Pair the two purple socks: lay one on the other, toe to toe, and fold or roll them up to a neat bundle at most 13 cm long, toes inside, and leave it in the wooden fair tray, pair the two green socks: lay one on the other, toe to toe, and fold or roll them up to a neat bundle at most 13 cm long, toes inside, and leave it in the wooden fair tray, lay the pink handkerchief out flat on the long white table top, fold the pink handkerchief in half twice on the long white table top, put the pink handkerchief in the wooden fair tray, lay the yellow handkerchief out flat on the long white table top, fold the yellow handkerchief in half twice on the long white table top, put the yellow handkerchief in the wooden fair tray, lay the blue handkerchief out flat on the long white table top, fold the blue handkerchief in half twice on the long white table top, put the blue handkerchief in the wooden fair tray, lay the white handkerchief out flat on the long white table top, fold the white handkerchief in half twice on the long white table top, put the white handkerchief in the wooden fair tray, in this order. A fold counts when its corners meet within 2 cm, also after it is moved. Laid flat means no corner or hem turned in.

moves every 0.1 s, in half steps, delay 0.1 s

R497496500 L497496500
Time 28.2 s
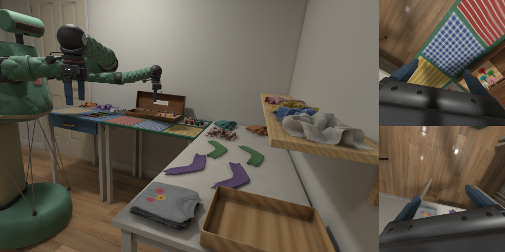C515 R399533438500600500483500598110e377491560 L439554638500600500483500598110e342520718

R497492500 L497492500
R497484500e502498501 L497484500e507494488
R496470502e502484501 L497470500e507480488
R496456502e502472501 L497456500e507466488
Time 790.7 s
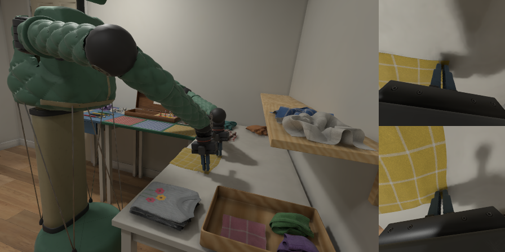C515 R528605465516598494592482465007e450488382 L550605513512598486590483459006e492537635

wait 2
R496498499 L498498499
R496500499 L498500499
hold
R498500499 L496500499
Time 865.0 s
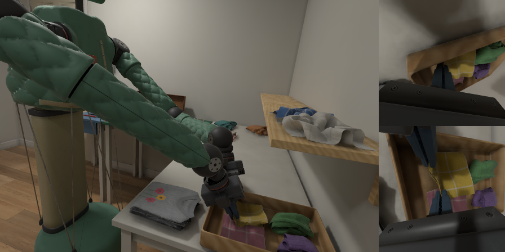C515 R543600383550586512586453481003e413482349 L545600401521585453571453447003e483560544

R496496502499502502506 L496498505499500502506
R496494502 L499496504500500500500
hold
L497494500
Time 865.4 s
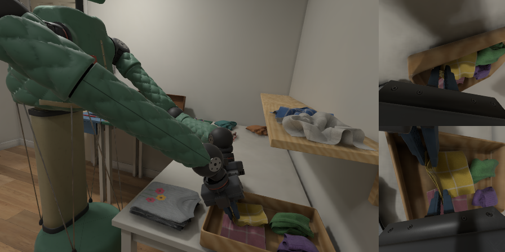C515 R543600383549586512586454480008e413482349 L545601401521586453571453447009e483561544

hold
R499496504498500499510 L497496503500500500509
hold
R496494505500500500500
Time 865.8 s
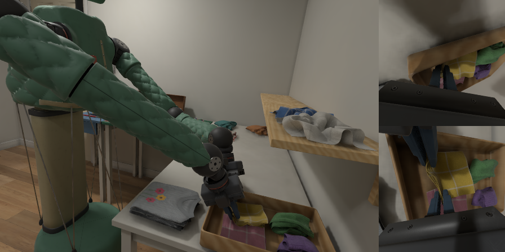C515 R543600383549586511586453480008e413482349 L545601401521586453571454447009e483560544

hold
L496494502
R495492503 L493492502
R492488504500500500504 L492488504500500500504
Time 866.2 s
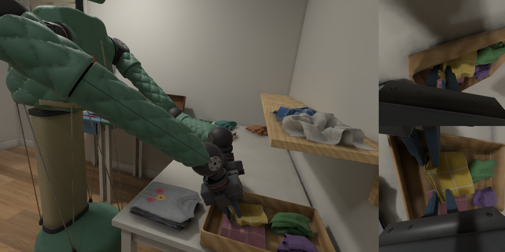C515 R543599383549586512586453480018e412481349 L544600401521586453571454447018e483561544

R487482503 L489484507
R486478502 L487480507
R484476500 L487476507
R487474500499500502506 L491470505500502500504
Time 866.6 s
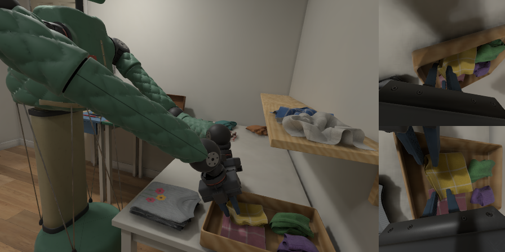C515 R540596383549586512586453480022e409479347 L542597402521586453571454447022e483561546

R490474497498504506500 L496466512503506503500
R491472495497510513504e521484512 L501458521507512508500e507484488
R491470495496512517500 L508450538510516510500e530462501
R493466497496512517504 L511440547511516509504
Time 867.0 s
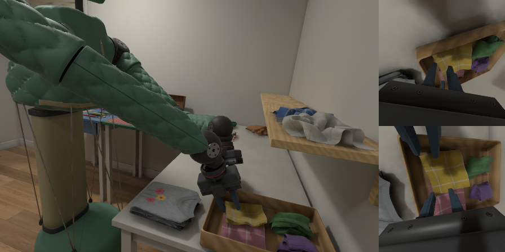C515 R539591381543590508588460476032e410474347 L542589406513588455569459440026e486557547

R489462494496514517500 L518428561509514508500
R489462494497512516500 L513430560508514509500
R493474497498508512500 L510452542506510505500
R496490499
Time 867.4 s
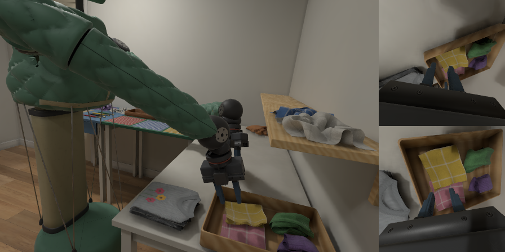C515 R537584380534594503590469470036e411469348 L545577417505591460565466432030e493550554

L499496502
hold
hold
hold
